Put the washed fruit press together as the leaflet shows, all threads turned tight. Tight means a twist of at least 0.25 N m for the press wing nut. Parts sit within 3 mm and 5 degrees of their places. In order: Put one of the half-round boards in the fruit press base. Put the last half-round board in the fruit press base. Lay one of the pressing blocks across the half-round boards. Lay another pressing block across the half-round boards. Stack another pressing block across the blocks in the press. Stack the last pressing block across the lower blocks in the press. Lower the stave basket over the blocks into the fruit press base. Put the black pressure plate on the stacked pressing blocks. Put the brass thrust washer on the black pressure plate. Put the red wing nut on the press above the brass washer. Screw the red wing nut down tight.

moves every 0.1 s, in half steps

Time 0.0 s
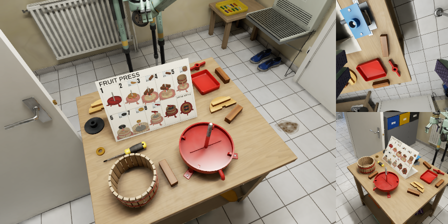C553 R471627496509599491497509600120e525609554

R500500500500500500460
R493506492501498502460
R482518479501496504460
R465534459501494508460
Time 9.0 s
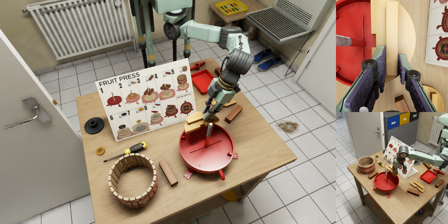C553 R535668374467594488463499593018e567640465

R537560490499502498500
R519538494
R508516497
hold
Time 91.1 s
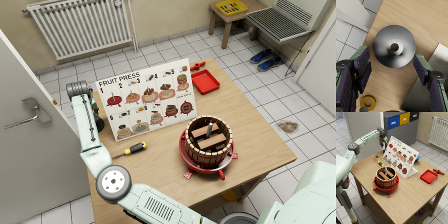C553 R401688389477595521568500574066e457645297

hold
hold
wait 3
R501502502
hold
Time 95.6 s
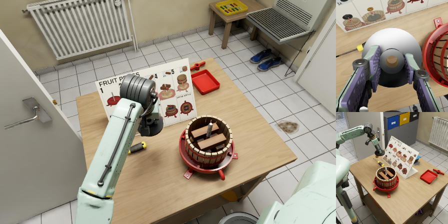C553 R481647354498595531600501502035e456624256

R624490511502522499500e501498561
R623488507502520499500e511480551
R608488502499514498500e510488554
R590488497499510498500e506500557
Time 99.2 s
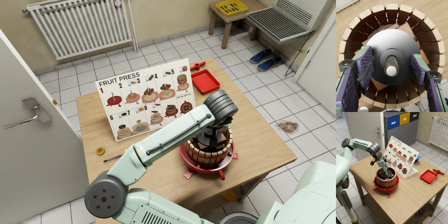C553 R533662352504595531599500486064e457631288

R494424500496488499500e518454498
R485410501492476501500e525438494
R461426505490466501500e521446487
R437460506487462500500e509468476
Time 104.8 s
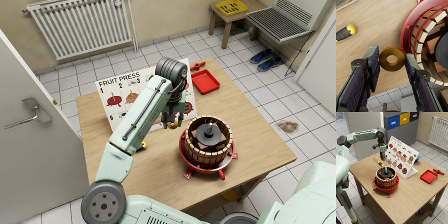C553 R501654356499600501600501492038e459622280

R619450479e529468543
R617454478e536460538
R606468483499502498500e537462536
R592484492499504498500e530484547
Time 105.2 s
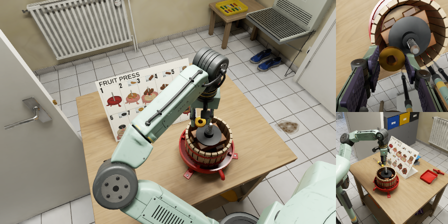C553 R525646352499600501599501489038e466614289

R566502501499506498500
R542512507499506498500
R518508504
R505502503
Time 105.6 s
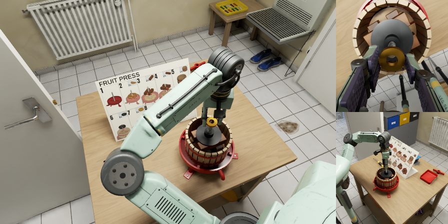C553 R533647353499600500599501486038e469614296

hold
hold
R501512502
R501522502
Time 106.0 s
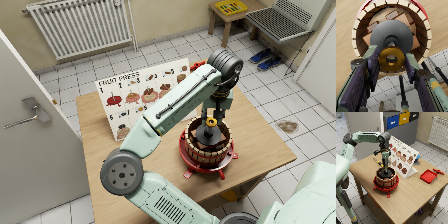C553 R533649353500600500599500486038e469615296

R501528502
R500530500
R500542500
R500550500
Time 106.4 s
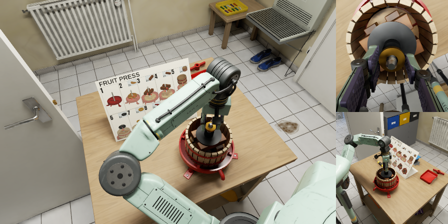C553 R533657353500600500599500486038e467618296

R500542500
R500530500e495508497
R500514500
hold
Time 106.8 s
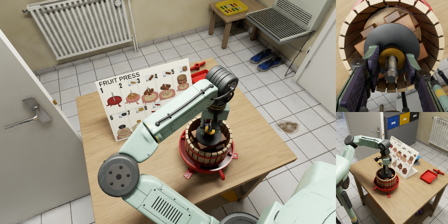C553 R533662353500600500599500486038e466620296

hold
R500500500500500500512
hold
hold
R500496500500500500521
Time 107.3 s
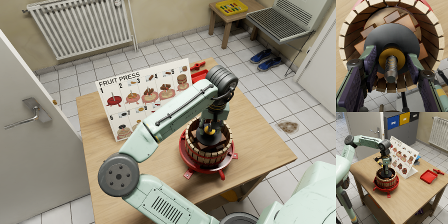C553 R533662353500600500599500486050e466620296

R501474502504496499500
R497450505510488499500
R488432521519474500500e499492490
R475430538529462499500e497492486
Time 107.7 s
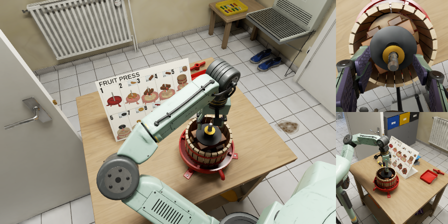C553 R532651356500599511600500500064e466618294

R462456551532460500500
R452486552531462504500e489502480
R459508541523470505500e485524499
R472514530516480503500e488524502
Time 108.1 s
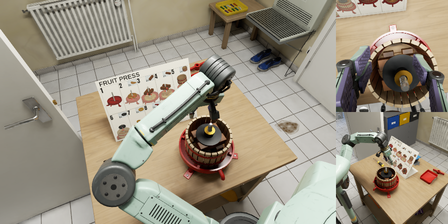C553 R523648365493596528597500523064e464619291

R488510515509490501500
hold
hold
hold
hold
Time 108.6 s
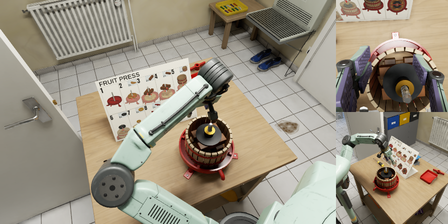C553 R522649367491595531596500528064e463621291

B499499500
B498497501
R500500500 B497494502
B495491504
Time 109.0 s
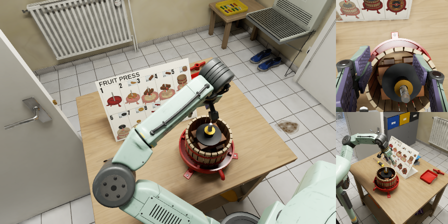C553 R523649367491595532596500528064e465621291

B492488505
B490484507
B488481508
B487479508
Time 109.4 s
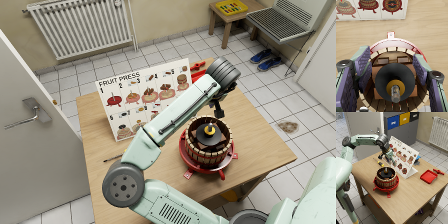C553 R527649369491595531595500530064e470621291

B485476509
B484473511
B482470512
B480468513
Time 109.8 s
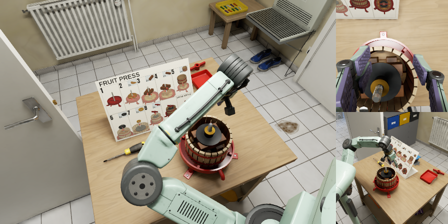C553 R535649371490595531595500533064e481621292

B479467514
B478464515
B477462515
B476460516
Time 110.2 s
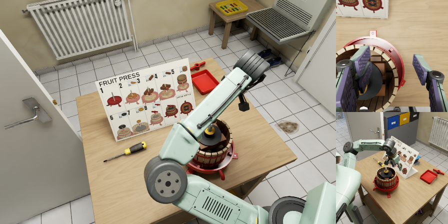C553 R546649375488595531593500537064e495621293

B475458517
B475458517
B474457517
B473455518
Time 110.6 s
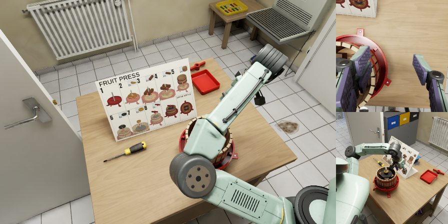C553 R558649379487595530591500541064e512621296

B472454518
B472455518
B472453519
B472453519
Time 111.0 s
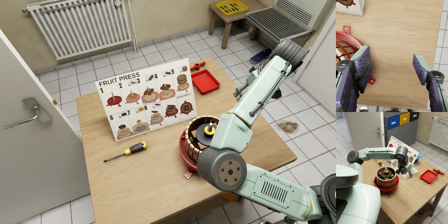C553 R572649385485595529588500547064e530621299

B473455518
B473455518
B473455518
B473456518
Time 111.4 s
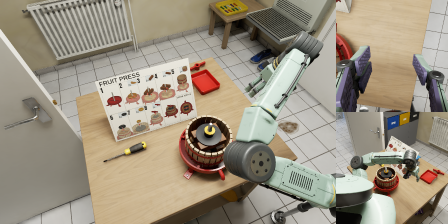C553 R585649392484595528586500551064e548621304

B474458517
B475459517
B476460516
B477462515
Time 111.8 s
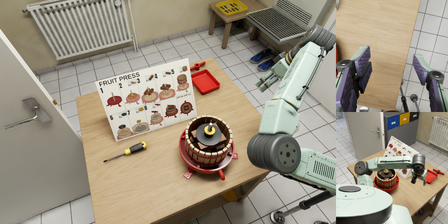C553 R596649399482595527583500556064e564621309

B478464515
B479466514
B481469513
B482471511
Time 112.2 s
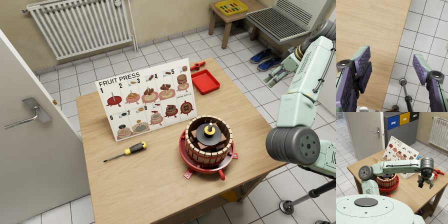C553 R606649405481595526581500559064e577621313

B484473511
B485475510
B487478509
B488481507
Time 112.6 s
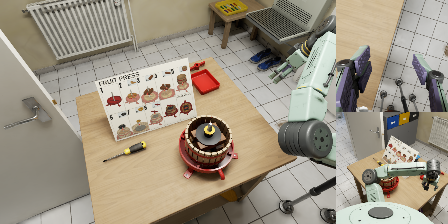C553 R612649410480595526579500562064e586621317

B490485506
B492488505
B494490504
B496493503
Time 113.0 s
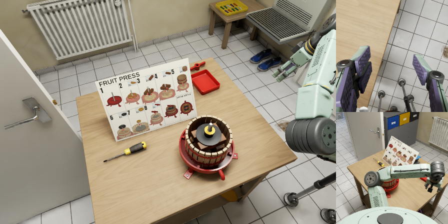C553 R616649412480595526578500563064e591621319

hold
B500498501
B502496501
B503491503
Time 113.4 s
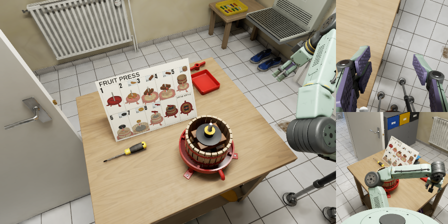C553 R616649413480594526577500563064e592621320

B504486504
B505481506
B507477507
B508473508
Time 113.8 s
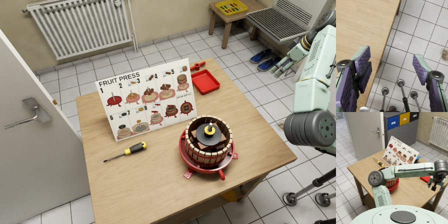C553 R614649419479594525576500564064e592621326

B509470508
B511467510
B512464511
B512462512
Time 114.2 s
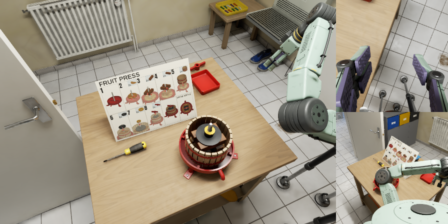C553 R610649431479595525575500567064e591621337

B512460512
B513458512
B514457513
B514457513
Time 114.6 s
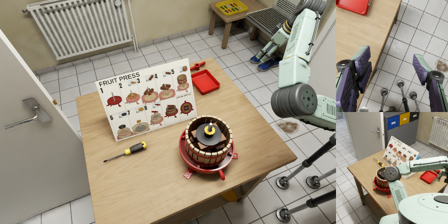C553 R605649447477595524572500570064e589621354

B514458513
B514457513
B513458513
B513459512
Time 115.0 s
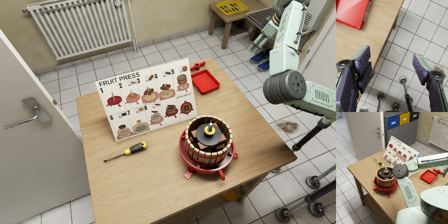C553 R600649460477595523569500572064e588621365

B512461511
B511464511
B510468510
B509470509
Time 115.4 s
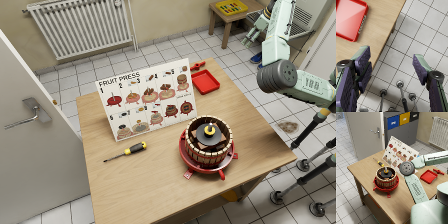C553 R595649472476595522567500574064e586621377

B508474508
B507478507
B506482505
B504486504
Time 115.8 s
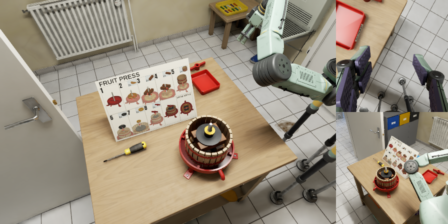C553 R591649480476595521565500576064e584621385

B503491503
B502496501
hold
hold
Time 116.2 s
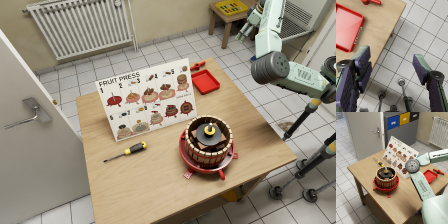C553 R590649482475595521565500576064e584621387

hold
hold
R498502501500498500500
R485510505499490498500
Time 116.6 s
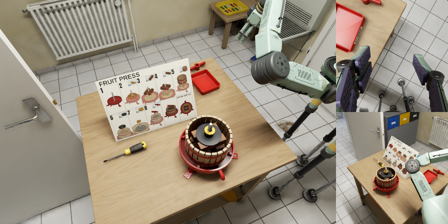C553 R590649482475595521564500577064e584621386

R467522509496480495500
R442538517495462491500
R424554524494448487500
R412564526493442485500e491508543
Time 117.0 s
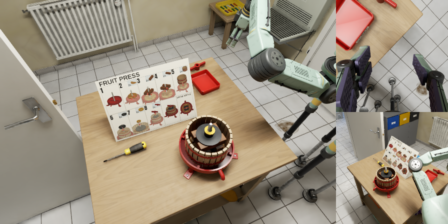C553 R576659486478597509537499593064e582622392

R405570526495436485500
R407568525497436486500
R405572526499434485500
R406574523501434485500
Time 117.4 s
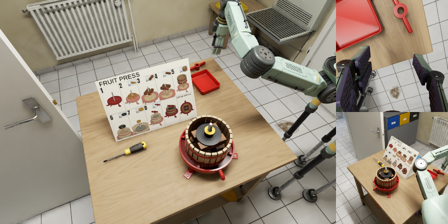C553 R556674492489599499490500599064e579627403

R410576520503436484500e486548545
R421568516506444487500e489540537
R433558514506454492500e493536530
R453540510504468494500
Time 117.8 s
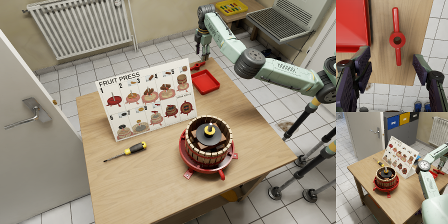C553 R540688495499600499453501588064e577637413

R472526503503480497500
R485512501504490499500
hold
hold
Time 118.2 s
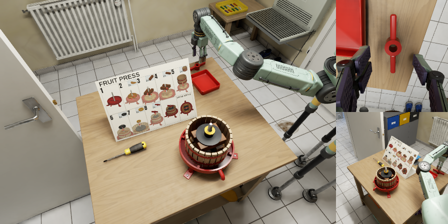C553 R537690495500600500447500585064e576640414

hold
R501524502501500502492
R499552504501500502484
R499570503
